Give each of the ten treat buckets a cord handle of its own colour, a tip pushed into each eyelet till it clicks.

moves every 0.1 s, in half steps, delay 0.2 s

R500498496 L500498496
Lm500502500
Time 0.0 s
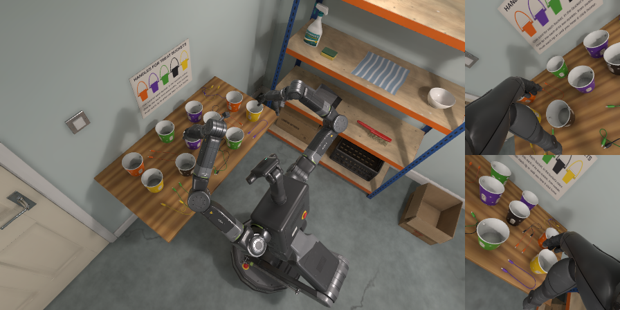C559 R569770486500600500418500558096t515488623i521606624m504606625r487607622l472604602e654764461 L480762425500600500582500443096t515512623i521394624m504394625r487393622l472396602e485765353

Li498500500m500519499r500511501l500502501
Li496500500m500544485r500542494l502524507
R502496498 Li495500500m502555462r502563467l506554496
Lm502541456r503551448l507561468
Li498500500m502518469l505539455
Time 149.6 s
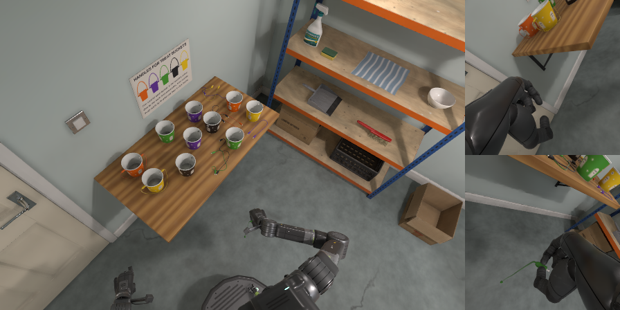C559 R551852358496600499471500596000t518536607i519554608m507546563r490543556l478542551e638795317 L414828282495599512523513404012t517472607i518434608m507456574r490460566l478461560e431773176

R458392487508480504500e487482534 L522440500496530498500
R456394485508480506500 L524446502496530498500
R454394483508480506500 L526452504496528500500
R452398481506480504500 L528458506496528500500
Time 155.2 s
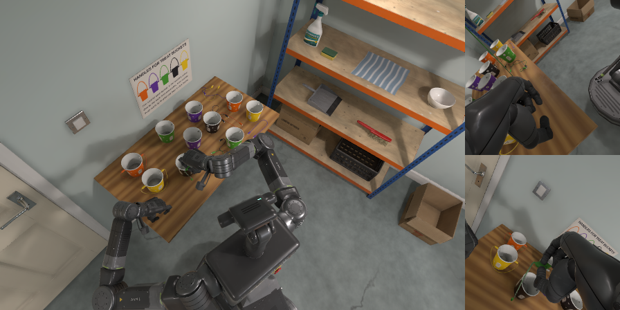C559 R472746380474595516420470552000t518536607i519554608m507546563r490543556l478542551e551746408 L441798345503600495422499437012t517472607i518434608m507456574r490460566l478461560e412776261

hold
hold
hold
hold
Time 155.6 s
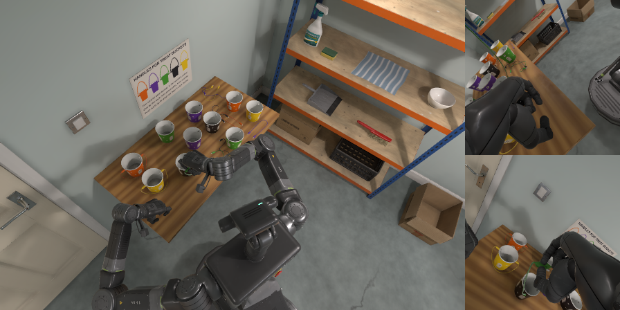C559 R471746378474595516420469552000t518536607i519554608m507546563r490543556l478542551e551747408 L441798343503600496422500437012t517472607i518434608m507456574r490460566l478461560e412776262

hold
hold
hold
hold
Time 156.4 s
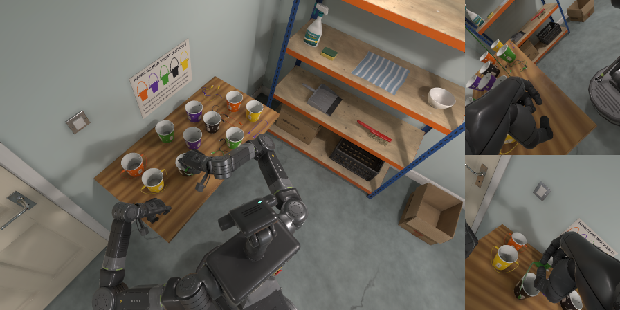C559 R471746379474595516420469552000t518536607i519554608m507546563r490543556l478542551e551747408 L441798344503600495422500437012t517472607i518434608m507456574r490460566l478461560e412776262

hold
hold
hold
R500502502
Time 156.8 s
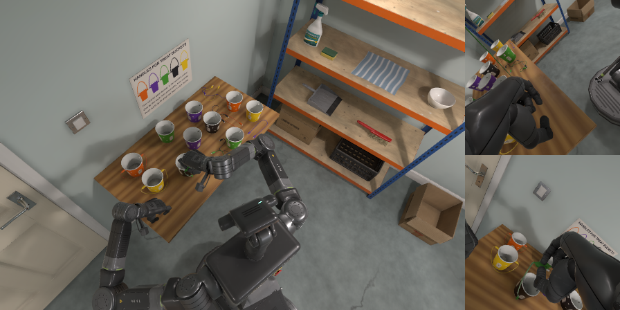C559 R471746379474595516420469552000t518536607i519554608m507546563r490543556l478542551e551747408 L441798343503600495422500437012t517472607i518434608m507456574r490460566l478461560e412776262

R498506504t499512495i504485487
R498516504
R498524504
R498534504
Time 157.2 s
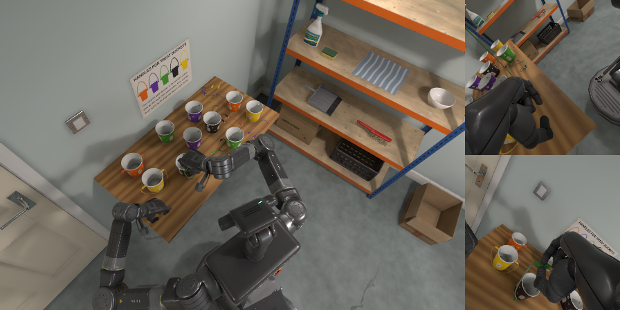C559 R471747379474595516420469552000t518536607i519554608m507546563r490543556l478542551e551747408 L441798343503600495422500437012t517472607i518434608m507456574r490460566l478461560e412776262

R498536504502500500500
R500536502
R502534500
R504532498
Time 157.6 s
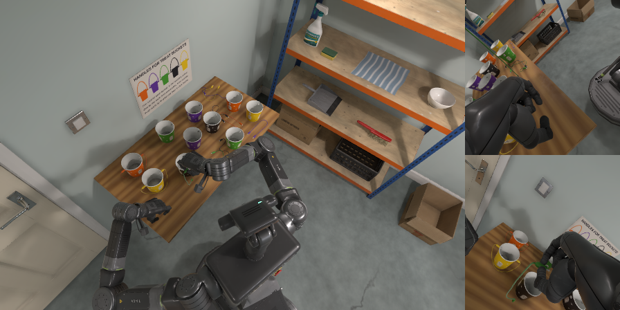C559 R470753380474595517420470552000t518536607i519554608m507546563r490543556l478542551e552752408 L441798344503600495422500437012t517472607i518434608m507456574r490460566l478461560e412776262

R504528498
R504524498
R504522500
R504520500
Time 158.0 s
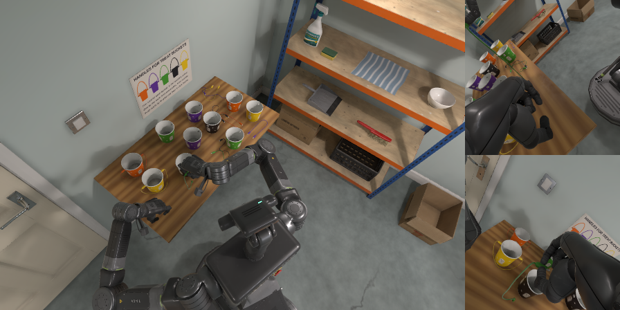C559 R470760380474595517420469552000t518536607i519554608m507546563r490543556l478542551e554756408 L441798344503600495422500437012t517472607i518434608m507456574r490460566l478461560e412776262

R502516500
R502512498
R502506498
R504502500
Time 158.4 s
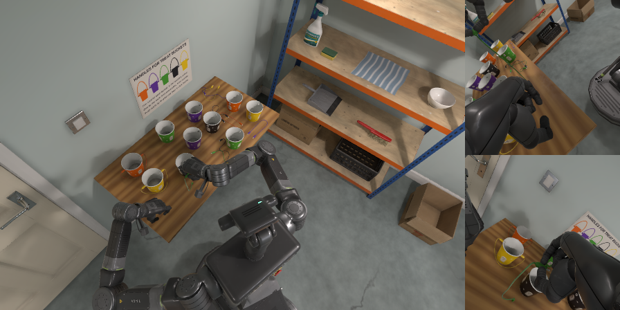C559 R470765380474595517420469552000t518536607i519554608m507546563r490543556l478542551e555759408 L441798344503600495422500437012t517472607i518434608m507456574r490460566l478461560e412776262

hold
hold
hold
hold
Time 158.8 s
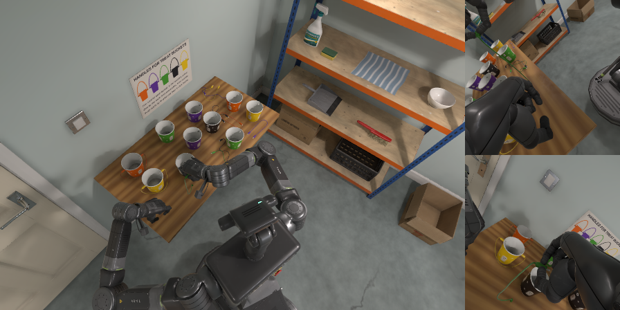C559 R470765380474595517420469552000t518536607i519554608m507546563r490543556l478542551e556760408 L441798343503600495422500437012t517472607i518434608m507456574r490460566l478461560e412776262

hold
R500498502
R498498504
R494498510
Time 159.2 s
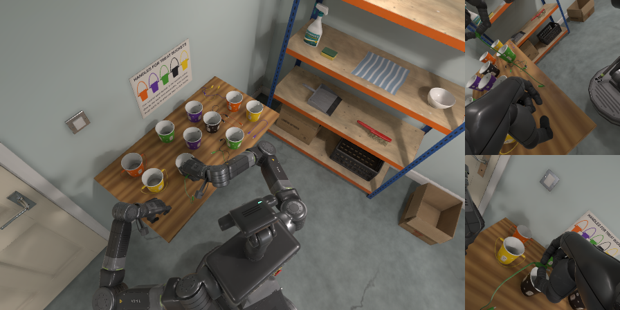C559 R470765380474595517420469552000t518536607i519554608m507546563r490543556l478542551e556760408 L441798344503600495422500437012t517472607i518434608m507456574r490460566l478461560e412776262

R490498516
R484498522
R478498528
R477498532500500502500
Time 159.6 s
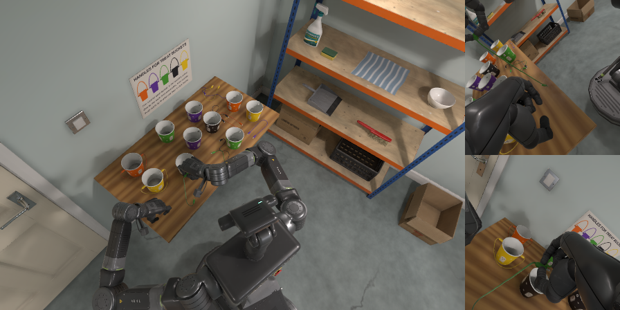C559 R468765382475595517420469552000t518536607i519554608m507546563r490543556l478542551e556760408 L441798343503600495422500437012t517472607i518434608m507456574r490460566l478461560e412776262

R475498534e502494502
R475498534
R473498536
R473498536
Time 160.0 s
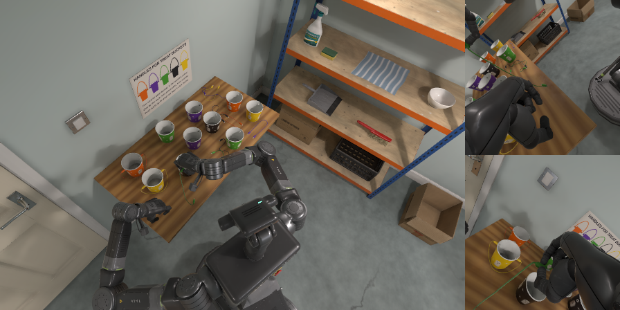C559 R463766389474595517420469552000t518536607i519554608m507546563r490543556l478542551e556760408 L441798344503600495422500437012t517472607i518434608m507456574r490460566l478461560e412776262

R473498538
R473502538
R471506539500496500500
R471512539500492498500
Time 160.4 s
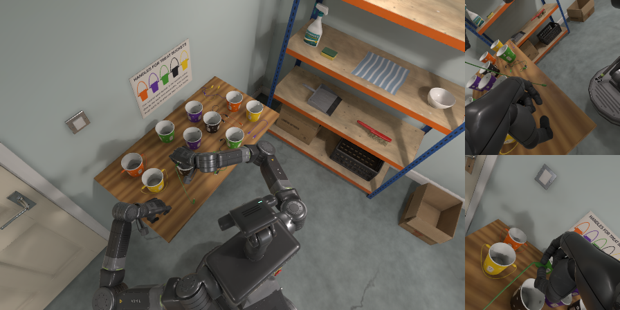C559 R457766396474595517420469552000t518536607i519554608m507546563r490543556l478542551e554759408 L441798343503600496422500437012t517472607i518434608m507456574r490460566l478461560e412776262

R469516541500490498500
R469524543498486498500 L504498502
R469530545498482496500 L506498508
R469534545498478496500 L512498520
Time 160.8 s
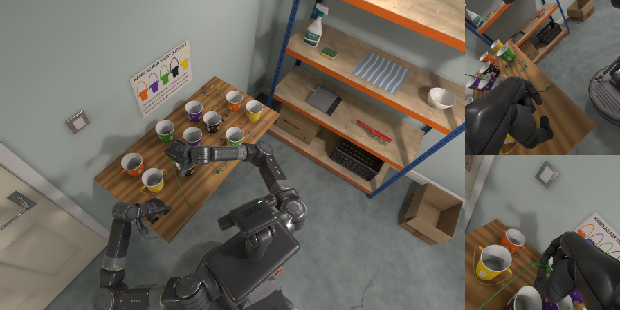C559 R449769405475596515417471548000t517536607i519554608m507546563r490543556l478542551e552760407 L441798343503600496422500437012t517472607i518434608m507456574r490460566l478461560e412776262

R467538545498476496500 L519498536
R467542541498474496500 L527500556
R467542539498472494500 L535502571
R469544533498472494500 L544506589
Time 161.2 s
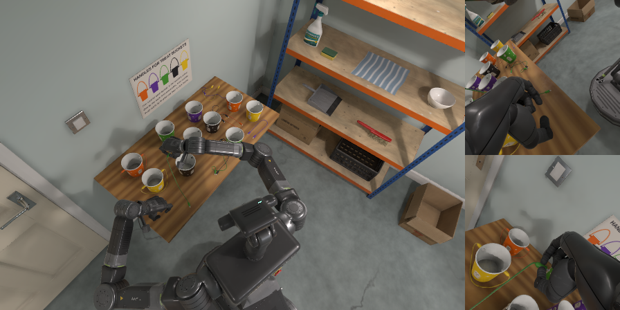C559 R443775413477597511411474537000t517536607i519554608m507546563r490543556l478542551e551761406 L443798347503600495422500437012t517472607i518434608m507456574r490460566l478461560e412777266

R470542527498472494500 L548508599
R474538518500472494500 L550512601
R480532512500476496500 L548516595
R486522506500482498500 L541518583
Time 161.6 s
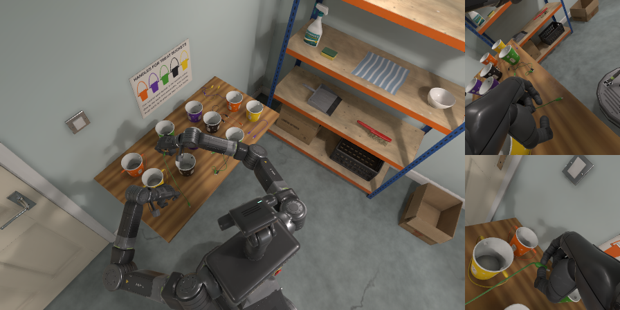C559 R437785419480598504404479519000t517536607i519554608m507546563r490543556l478542551e545762404 L450799364504600495422500437012t517472607i518434608m507456574r490460566l478461560e416779283

R492516502500488498500 L533516567
R496506500 L523510548
R500500498 L517506530
L508502516
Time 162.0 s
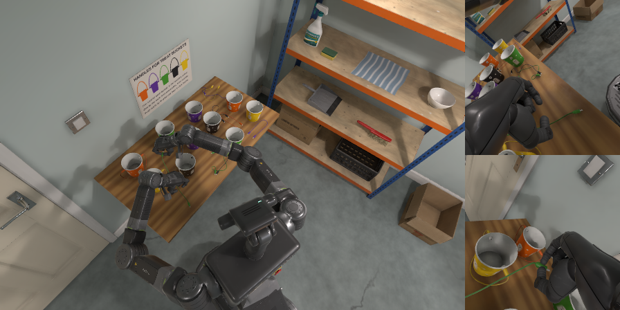C559 R433790421482598501402482506000t517536607i519554608m507546563r490543556l478542551e539762401 L458803381503600495422499437012t517472607i518434608m507456574r490460566l478461560e423780299

L504500504502500500500
hold
hold
hold
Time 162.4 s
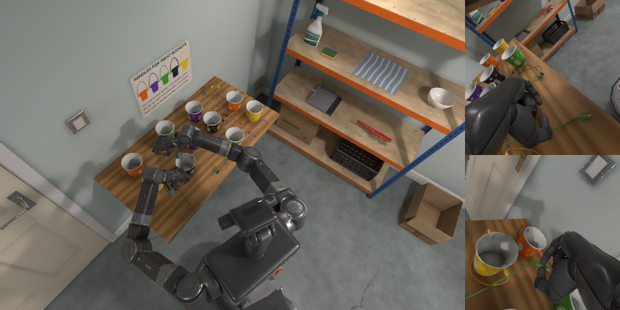C559 R433791421482598501402482505000t517536607i519554608m507546563r490543556l478542551e539762401 L460804386503600495422500437012t517472607i518434608m507456574r490460566l478461560e425780303

hold
L500498498
hold
hold
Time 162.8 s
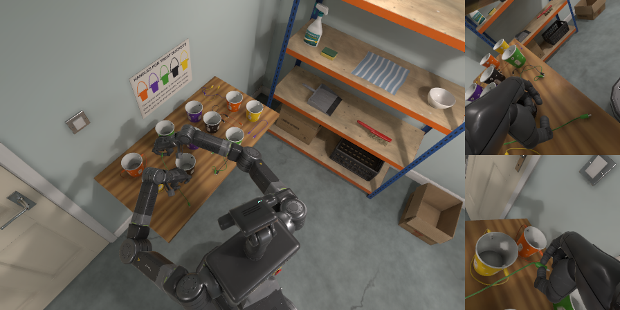C559 R433791421482598501402482505000t517536607i519554608m507546563r490543556l478542551e539762401 L460804385503600496422500437012t517472607i518434608m507456574r490460566l478461560e425780303

hold
R504500498 L504496496500502500500
R504502496 L506496492500506500500
R506506494 L514494480500512500500
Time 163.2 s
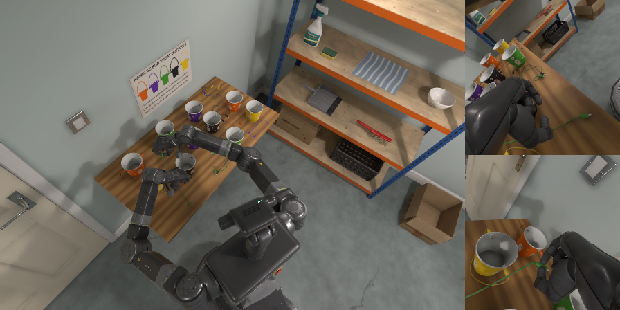C559 R433791421482598501402482505000t517536607i519554608m507546563r490543556l478542551e539762401 L460804385503600496422500437012t517472607i518434608m507456574r490460566l478461560e425780303

R508510494e506500504 L521494466500518500500
R510512494 L527496456500524500500
R510510492 L527500454500526500500
R508510494 L523502462500522500500
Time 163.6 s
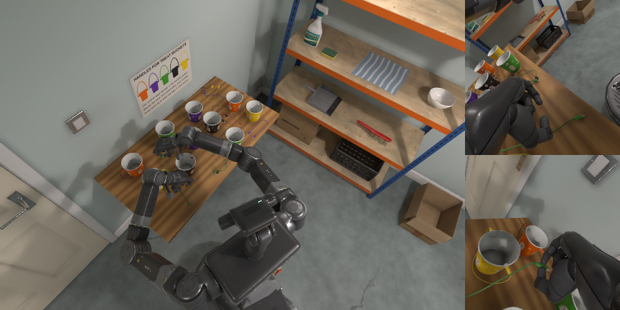C559 R434793421482598501402482505000t517536607i519554608m507546563r490543556l478542551e540763401 L463803381503600495417500444012t517472607i518434608m507456574r490460566l478461560e425780302

R506506496 L518502474500514500500
L512500486500508500500
R502500498
hold
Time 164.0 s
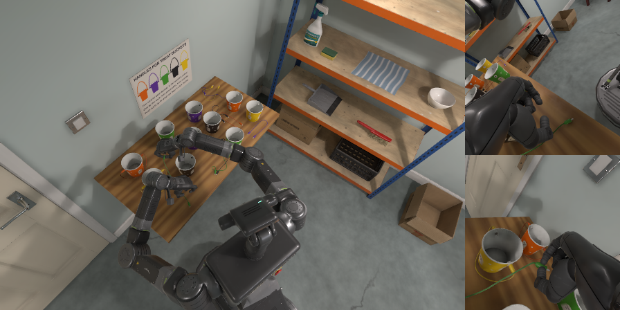C559 R435795420482598501402482505000t517536607i519554608m507546563r490543556l478542551e542764402 L467804374502600496410500456012t517472607i518434608m507456574r490460566l478461560e424782299

hold
hold
hold
hold
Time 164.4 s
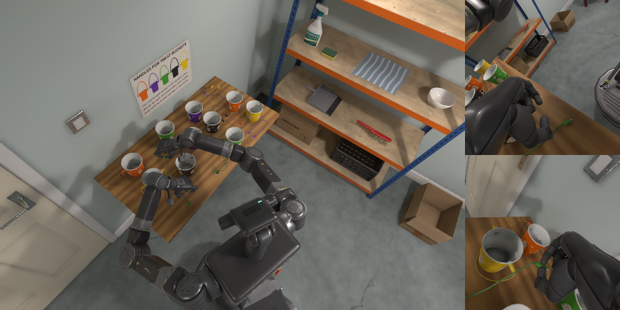C559 R435795420482598501402482505000t517536607i519554608m507546563r490543556l478542551e542764402 L467804374502600495410500457012t517472607i518434608m507456574r490460566l478461560e424782299

R500496498
hold
hold
hold
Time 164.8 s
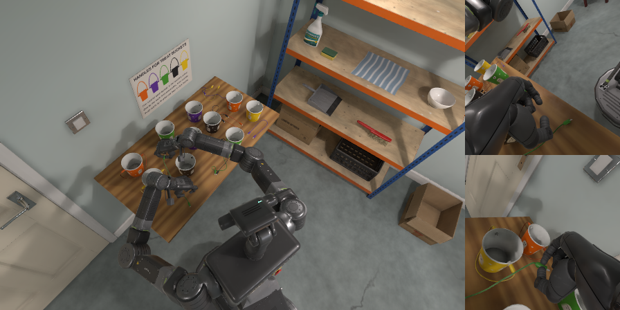C559 R435795420482598501402482505000t517536607i519554608m507546563r490543556l478542551e542764402 L467804374502600495410500457012t517472607i518434608m507456574r490460566l478461560e424782299

hold
hold
L502520500
L502544500
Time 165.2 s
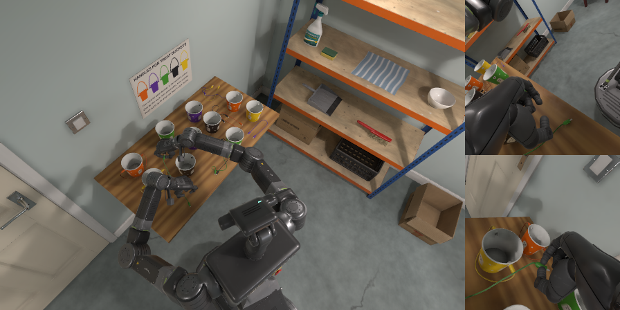C559 R435795420482598501402482505000t517536607i519554608m507546563r490543556l478542551e542764402 L467804374502600495410500457012t517472607i518434608m507456574r490460566l478461560e424782299

L502574500
L500592500
L502602500
L502598498
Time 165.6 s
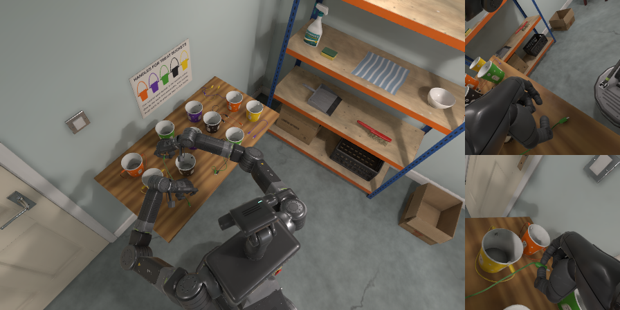C559 R435795420482598501402482505000t517536607i519554608m507546563r490543556l478542551e542764402 L467815374502600495410500457012t517472607i518434608m507456574r490460566l478461560e425785297

L502582498
Rt501512495 L500564498
L502542500
L502528498
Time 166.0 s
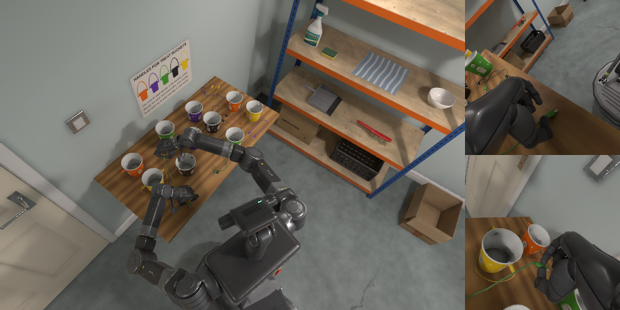C559 R435795420482598501402482505000t517536607i519554608m507546563r490543556l478542551e542764402 L467834374502600495410500457012t517472607i518434608m507456574r490460566l478461560e430794294

L502516498
L500510498500498500500
hold
hold
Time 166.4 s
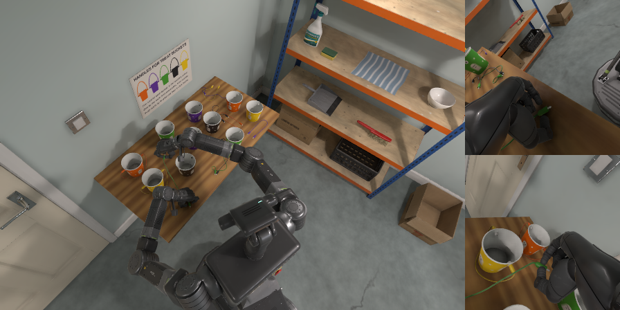C559 R435795420482598501402482505000t518536607i519554608m507546563r490543556l478542551e542764402 L467839374502600495410500456012t517472607i518434608m507456574r490460566l478461560e431795293

hold
L502484500
L502470500e488486504
L502444500
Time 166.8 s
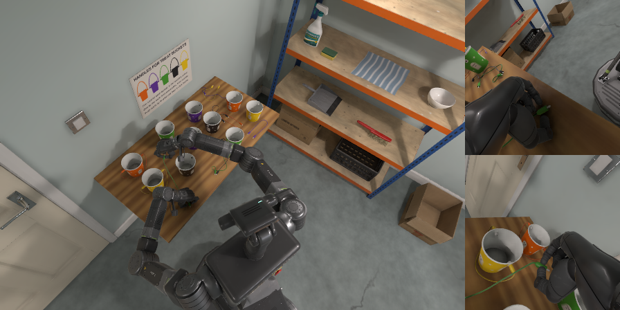C559 R435795420482598501402482505000t518536607i519554608m507546563r490543556l478542551e542764402 L467839374502600495410500456012t517472607i518434608m507456574r490460566l478461560e431795293

L500424498
L500402498
L502390498
L504394498
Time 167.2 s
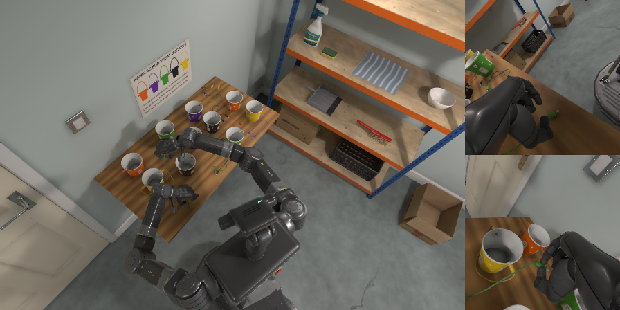C559 R435795420482598501402482505000t518536607i519554608m507546563r490543556l478542551e542764402 L467828374502600495410500456012t517472607i518434608m507456574r490460566l478461560e428792294

L502406500
R502498498 L502432498
L502454500
L502478498
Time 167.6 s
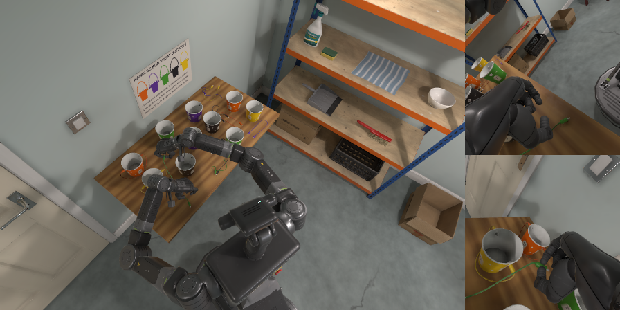C559 R435795420482598501402482505000t518536607i519554608m507546563r490543556l478542551e542764402 L467808374502600496410500456012t517472607i518434608m507456574r490460566l478461560e425784298

hold
L502498498
hold
hold
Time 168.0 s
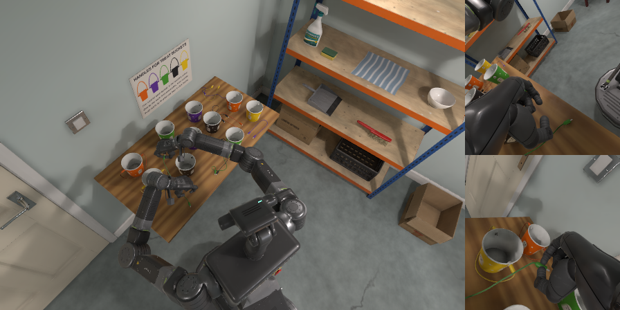C559 R435795420482598501402482505000t518536607i519554608m507546563r490543556l478542551e542764402 L467804374502600495410500456012t517472607i518434608m507456574r490460566l478461560e424782299

L502520500
L502544500
L502574498
L502592498
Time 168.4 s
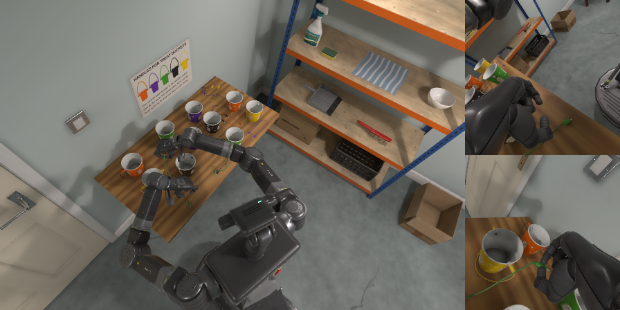C559 R435795420482598501402482505000t518536607i519554608m507546563r490543556l478542551e542764402 L467807374502600495410500456012t517472607i518434608m507456574r490460566l478461560e424782299

L500602498
L502598498
L502582498
L502564498
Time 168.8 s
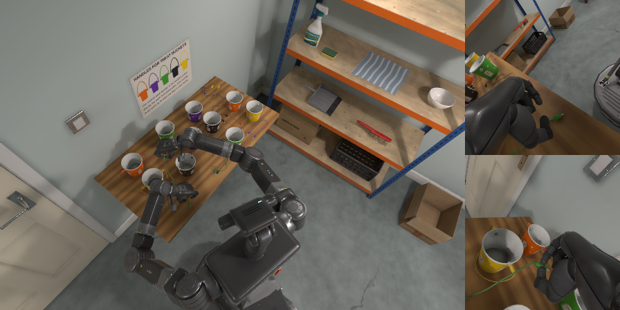C559 R435795420482598501402482505000t518536607i519554608m507546563r490543556l478542551e542764402 L467825374503600495410500456012t517472607i518434608m507456574r490460566l478461560e427789296

L502544498
L502526498
L500514500
L500510500
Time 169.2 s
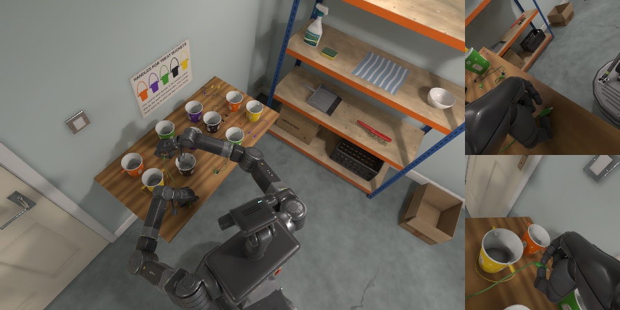C559 R435795420482598501402482505000t518536607i519554608m507546563r490543556l478542551e542764402 L467837374503600495410500456012t517472607i518434608m507456574r490460566l478461560e430794294

hold
hold
hold
Lt500497500i500503500
